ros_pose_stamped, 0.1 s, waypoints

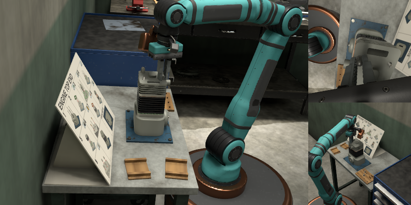R 409 135 230, 0 0 -100, 94 34 0, 12. Camera 665 1305 728, -17 -88 -45, -98 15 9
pose: {position: {x: 0.4095, y: 0.1350, z: 0.2297}, orientation: {x: 0.576, y: 0.817, z: 0.002, w: 0.001}}
gripper: {position: 0.0121}

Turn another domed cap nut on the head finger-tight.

pose: {position: {x: 0.4095, y: 0.1350, z: 0.2307}, orientation: {x: 0.845, y: 0.536, z: 0.001, w: 0.001}}
gripper: {position: 0.0000}
